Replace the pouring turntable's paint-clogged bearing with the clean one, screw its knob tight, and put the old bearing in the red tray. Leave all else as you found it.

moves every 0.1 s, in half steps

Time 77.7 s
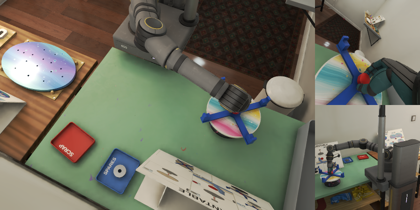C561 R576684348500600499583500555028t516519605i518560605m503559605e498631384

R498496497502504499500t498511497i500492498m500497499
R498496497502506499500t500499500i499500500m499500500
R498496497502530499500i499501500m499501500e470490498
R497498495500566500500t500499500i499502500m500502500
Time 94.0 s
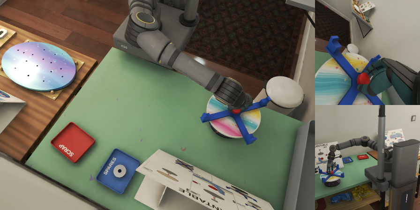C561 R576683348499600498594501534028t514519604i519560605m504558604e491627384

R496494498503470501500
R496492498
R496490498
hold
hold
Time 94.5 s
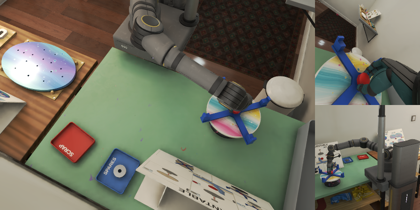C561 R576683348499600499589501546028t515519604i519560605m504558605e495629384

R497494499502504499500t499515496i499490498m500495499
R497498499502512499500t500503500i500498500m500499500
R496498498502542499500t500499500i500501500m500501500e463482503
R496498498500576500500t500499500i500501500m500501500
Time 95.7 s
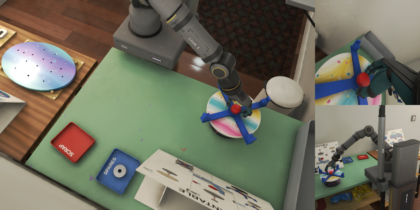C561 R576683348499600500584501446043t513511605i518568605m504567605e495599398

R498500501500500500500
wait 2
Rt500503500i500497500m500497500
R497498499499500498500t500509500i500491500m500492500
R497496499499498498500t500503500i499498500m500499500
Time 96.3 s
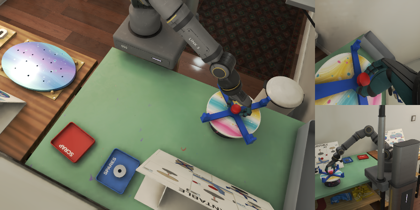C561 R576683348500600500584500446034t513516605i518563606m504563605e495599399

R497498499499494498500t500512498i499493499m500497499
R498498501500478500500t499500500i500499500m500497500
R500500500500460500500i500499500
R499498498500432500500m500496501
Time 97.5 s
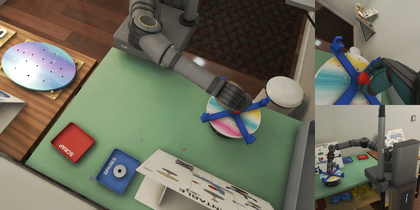C561 R576683348500600500591500542028t513520604i518561605m503559604e493629384

R498492501
hold
hold
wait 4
R501500502
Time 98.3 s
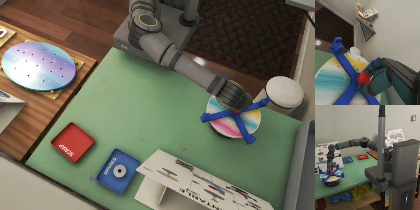C561 R576682348500600500591500542028t513520604i518561605m503559604e493629384

hold
hold
R498498501
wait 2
R498488501e499504498
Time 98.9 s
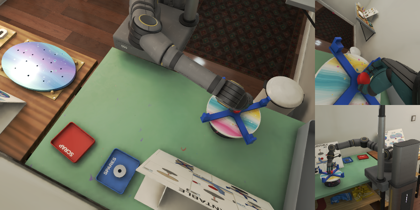C561 R576682348500600500591500542028t513520604i518561605m503559604e493629384

R496474501
R488452496500506500500
R473436489500516500500
R446436476500526500500
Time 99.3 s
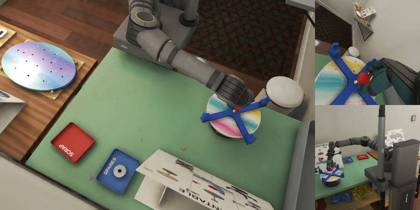C561 R574674347500600500593500538028t513520604i518561605m503559604e491626384

R418448464500536500500
R388468452500542500500
R371484444500546500500
R364498442500546500500
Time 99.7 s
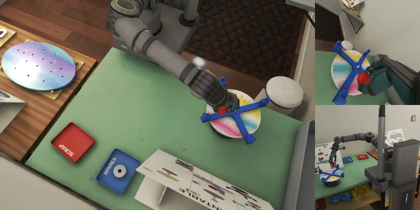C561 R558669340500600500599500517028t513520604i518561605m503559604e477620388

R370510443500546500500e416496530
R391534453500546500500e431502527
R415562463500546500500
R447596478500546500500
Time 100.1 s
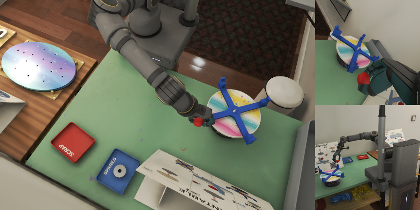C561 R538674331500600500599500489028t513520604i518561605m503559604e464619393

R468620488500546500500
R485632496500542500500
R492626498500536500500
R498606501500526500500
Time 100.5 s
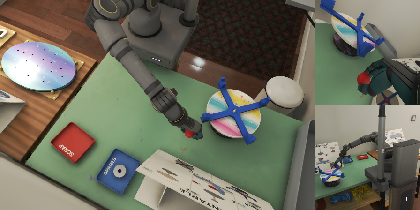C561 R534698329500600500592500462028t513520604i518561605m503559604e462622393

R498582501500516500500
R499554503
R498532501
R498514501
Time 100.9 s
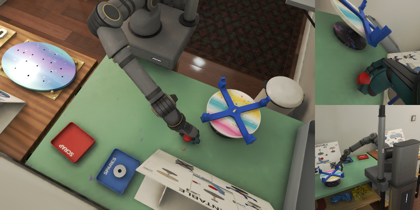C561 R534707330500600500590500457028t513520604i518561605m503559604e463625391

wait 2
Rt502519495i499487497m501495499
Rt500507499i499495500m500498500
Rt500499500i500501500m500501500
Rt500499500i500501500
Rt500498500i500502500m500502500
Rt500498500i500502500m500502500
Rt500493500i500506500m500506500
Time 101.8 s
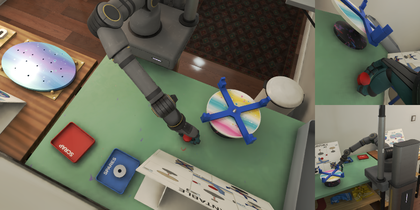C561 R534708330500600500590500457033t513517605i518563605m503561605e463625391

Rt500488500i500511500m500511500
Rt500485500i500515500m500516500
Rt500488500i500511500m500512500
Ri500505500
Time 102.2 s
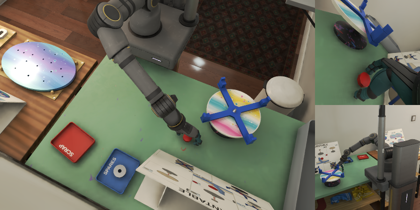C561 R534708330500600500590500457061t512503605i518578606m503576605e463625391

hold
hold
hold
R500496500
R500488500
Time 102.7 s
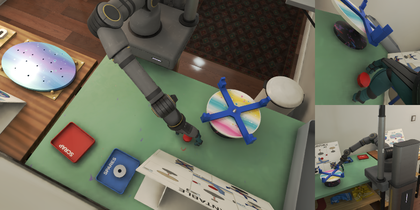C561 R534707330500600500590500457066t512500605i518579606m503578605e464625391

R500474500
R505446504
R512418507500502500500e497456517
R521388510
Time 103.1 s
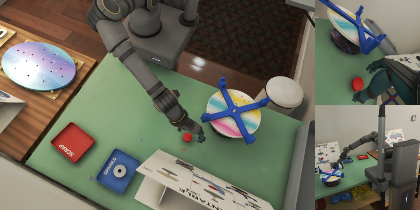C561 R536698330500600500590500457066t512500605i518579606m503578605e463621393

R529372514500504500500
R542368520
R554376526500504500500
R575402536
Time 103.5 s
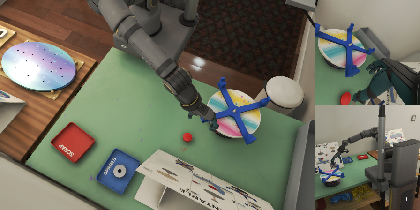C561 R543676333500600500589500455066t512500605i518579606m503578605e466609397

R594432543
R612468552500502500500
R622494556500504500500
R616518555
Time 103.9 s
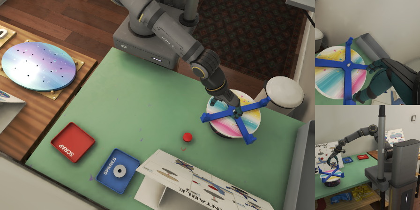C561 R560670341499600500589501454066t512500605i518579606m503578605e478601399

R602530547499504498500e575494493
R574532535e556502494
R547526524
R522514512
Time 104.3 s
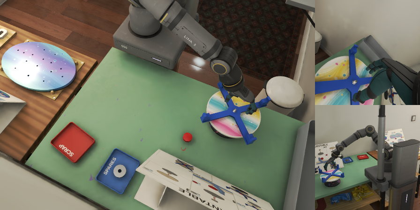C561 R576676348500600499588500452066t512500605i518579606m503578605e489600398

hold
hold
hold
R498516501
R498532501502500499500
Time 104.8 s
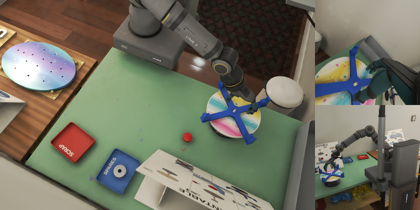C561 R576676348500600499588500452066t512500605i518579606m503578605e490600397

R498550501
R498554501
R498548501
R498534501
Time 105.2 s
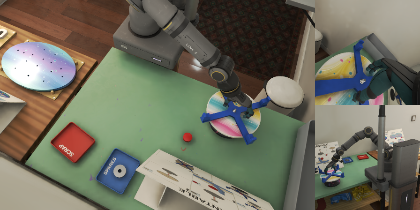C561 R577686348500600500588500452066t512500605i518579606m503578605e492603395

R497518499
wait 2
Rt500502500i500499500m500497501
Rt500504500i500496500m500495501
hold
Rt500505500i500496500m500495500
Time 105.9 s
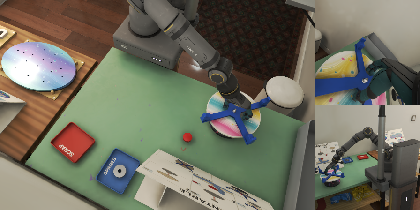C561 R577687348501600500588499452062t513501605i518576606m503577605e493604395

Rt500505500i500496500m500495500
Rt500505500m500495500
Rt500505500i500496500m500495500
Rt500505500i500496500m500495500
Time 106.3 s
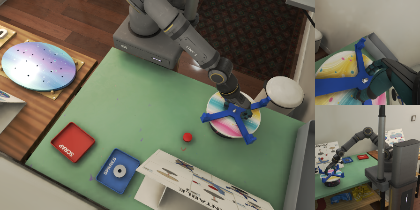C561 R577687348501600500588499452056t513504604i518573606m503573605e493604395

Rt500505500i500496500m500495500
Rt500505500i500495500m500495500
Rt500506500m500495500
Ri500495500m500495500
Rt500505500i500495500m500501500
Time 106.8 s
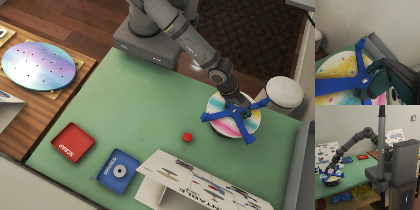C561 R577687348501600500588499452048t512508604i518569605m503568605e493604395

Rt500501500m500501500
Ri500495500
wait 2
Ri500495500
hold
Ri500495500
hold
Rt501507500i499496499m500498500
Rt501518498i499489498m500495499
Rt502529494i499482496m500491498
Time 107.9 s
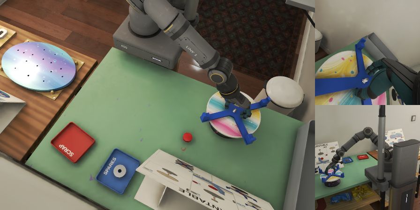C561 R577687348501600500588499452045t512510604i518566605m503568605e493604395

Rt502531493i500480496m500490498
R496498501t503531492i500479495m500489498
R496488501i500478495
R498472501
R498456501
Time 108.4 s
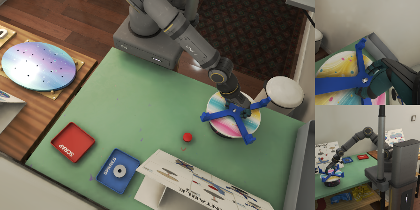C561 R576686348500600500588500452043t513511604i518565605m503566605e492603395

R497452499
R497458499
R497472499
R498484501
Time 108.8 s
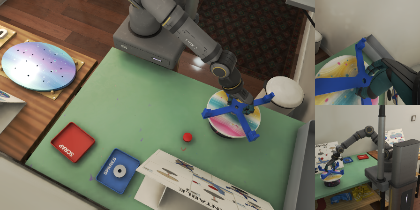C561 R576679348500600500588500452043t513511604i518565605m504566605e491601397

hold
hold
hold
R484498501500502500500
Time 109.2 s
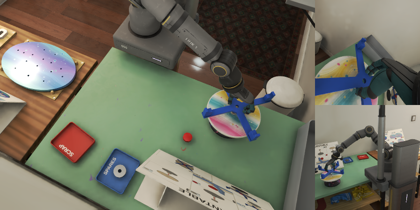C561 R576679348500600500588500452043t513511604i518565605m504566605e491601397

R469498504
R440498507500506500500
R413498510500506500500
R391498513500508500500
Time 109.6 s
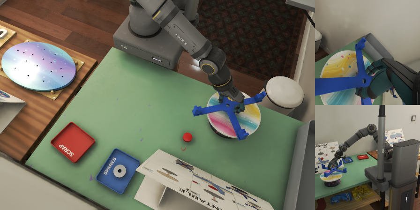C561 R566679350500600500586500449043t513511604i518565605m504566605e485597400

R377500515500510500500
R371500517501510502500
R369500516501512502500
R367500514501510502500e410496556
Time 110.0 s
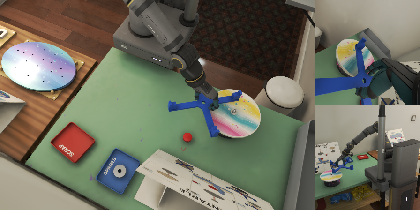C561 R544679352500600500583500444043t513511604i518565605m504566605e472593409

R369500516502510499500t501531492i499479495e406506558
R369500516502510499500e407512562
R369498516502512499500e414516570
R369498516501512502500e419522573
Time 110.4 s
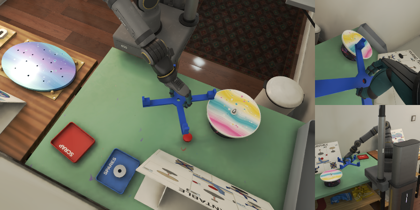C561 R522679355501600500579500439042t511511604i518565605m503566605e456594420

R367498514501510502500e424528577
R367500514501510502500e430532578
R367500514500510500500
R369500516500510500500
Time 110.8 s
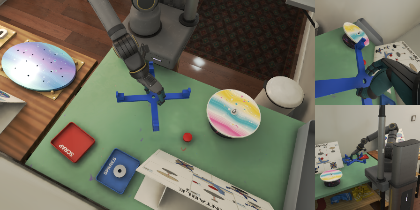C561 R499679358500600500575500434042t511511604i518565605m503566605e443599434

R369500516500510500500
R370500515501512502500
R375504514501512502500t504531492
R390520511501512502500
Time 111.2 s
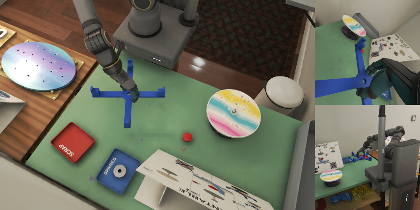C561 R477679361500600500570500429042t511511604i518565605m503566605e436606447

R412542509500510500500
R441572506500510500500
R468594502500510500500
R487604502501508502500
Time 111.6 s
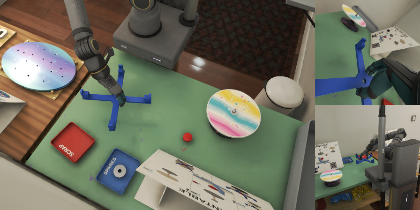C561 R467692362500600500566500425042t512511604i517565605m503566605e433612449

R496598501501508502500
R500582500
R500562500
R500542500
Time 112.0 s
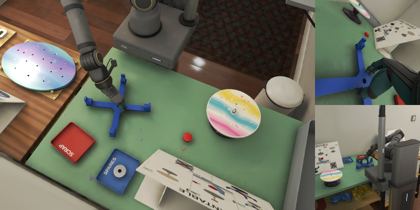C561 R467706362500600500564500423042t512511604i517565605m503566605e431616443

R500524500
R500512500
hold
hold
Rt502524495i500484497m500492498
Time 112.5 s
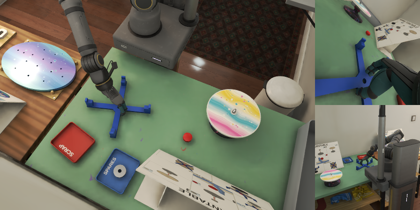C561 R467709362500600500564500423043t512511604i517565605m503566605e431617442

Rt501508499i500495499m500497499
Rt500499500i500501500m500501500
Rt500499500
Rt500499500i500502500m500502500
Rt500499500i500503500m500503500
Rt500495499i500507500m500507500
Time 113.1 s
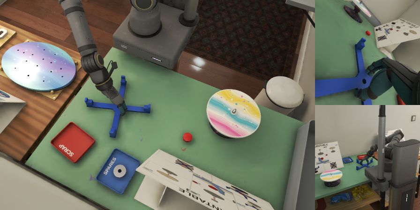C561 R467709362500600500564500423048t512507604i517566605m504568605e431617442

Rt501491500i500513500m500513500
Rt501494500i500515500m500513500
Rt501498500i500513499m500511500
Rt500501500i500503500m500508500
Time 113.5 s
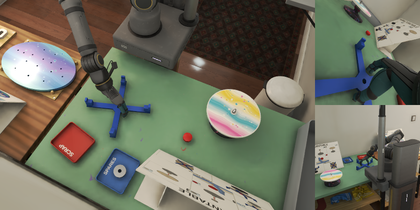C561 R467709362500600500564500423067t513501604i517581605m504580605e431617442

R500500500i500497500
R500496500i500495501m500503501
R500486500i500496500m500501500e500500507
R500474500m500498500
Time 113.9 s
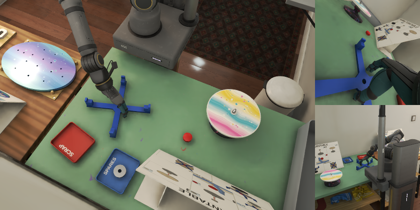C561 R467708362500600500564500423067t513501604i517578605m503584605e431617442

R503452501502502499500m500493500
R509434499504506495500
R529430497514518486500m500495500
R554438495528532474500
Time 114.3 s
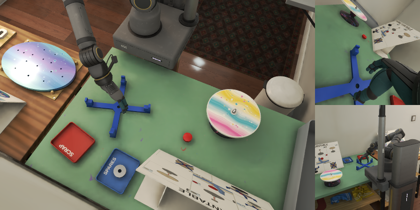C561 R468700362501600501562500422064t513502604i517577605m504578605e433612445

R585456491545552460500m500499500
R608472488558566449500
R620484485567578445500
R623486482573582444500
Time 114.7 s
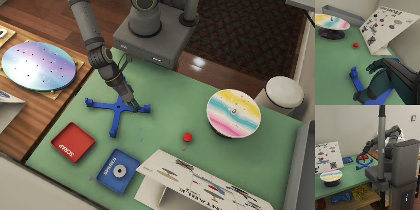C561 R487692361534590526531515406063t513502604i517577605m504577605e438605435

R624486480578582448500
R620486477581582453500
R616486475583582459500
R610486474585582462500e552494427
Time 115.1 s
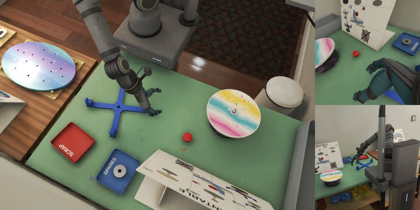C561 R509689357573558536496556417063t513502604i517577605m504577605e447602421

R606488472589580467500e554498433
R603490470590580469500
R596498471588574473500
R590506476583566473500
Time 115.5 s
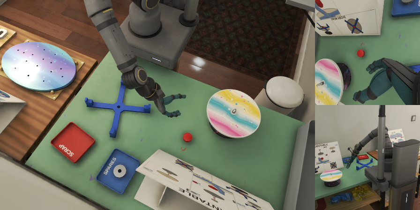C561 R528686352595526518481591464063t513502604i517577605m504577605e456602409

R577518482566548470500
R563528486546532469500
R543532493524518472500
R525528498510508479500
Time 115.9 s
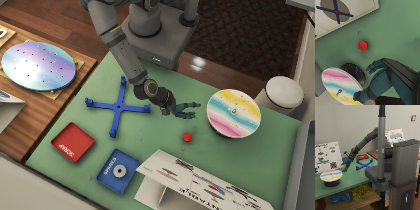C561 R540690348600506500494600499063t513502604i517577605m504577605e458611400

R513516501503502486500
R503506501
hold
hold
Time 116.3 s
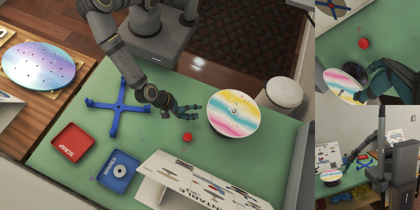C561 R542692348600500499500600500063t513502604i517577605m504577605e456616399

R510498501t500504500i500496500m500497500
R524498500t500510500i500490500m500491500
R548498499t500513500i500487500m500488500
R563500501t500513500i500487500m500488500
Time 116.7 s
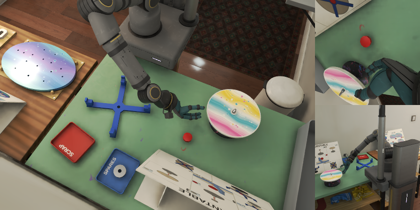C561 R546691348600500500500600500047t513509604i517568605m504570605e458616398

R575500500t500508500i500493500m500492500
R578500501t500506500i500496500m500498500
R572498500t500499500m500499500
R563498501t500503500i500497500m500496500
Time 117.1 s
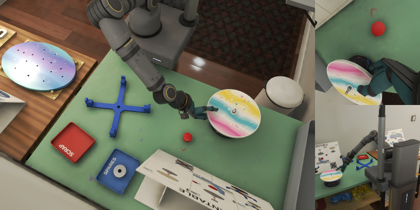C561 R559692348600500500500600500032t513517604i517561605m504563605e466618393

R547498502t501506499i500496499m500497499
R532498500t501518496i500489498m500494499
Rt500499500i500501500m500500501
Rt500507499i500495500m500497500
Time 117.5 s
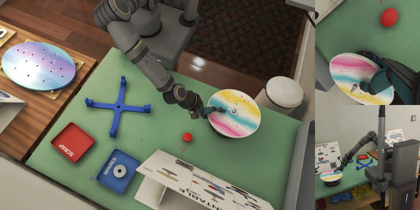C561 R566691348600500500500600500016t513527603i517554604m504558605e470618391

Rt499493502i500505502m500501501
Ri500503501
Rm500501500
Rt500501501i500496500m500497500
